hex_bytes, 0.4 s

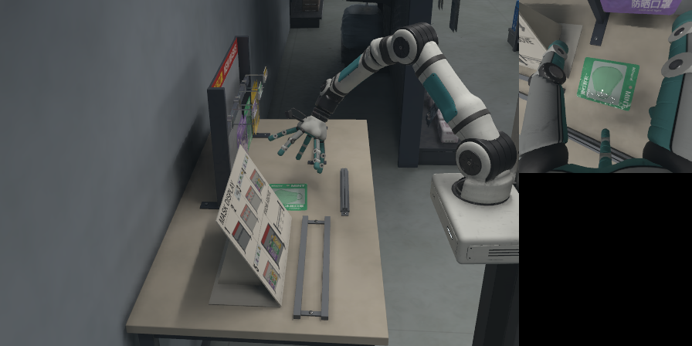R 84 928 1784, -50 81 -30, 59 57 57, 158, tips 0 -91 147, 112 -36 129, 53 73 147, -53 73 147, -113 -37 129. Base. Camera 1057, -2 48 88, 100 5 0

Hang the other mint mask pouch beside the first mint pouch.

7D28538A651A78AA03000800800800800800800800800800800800800800800800800800800
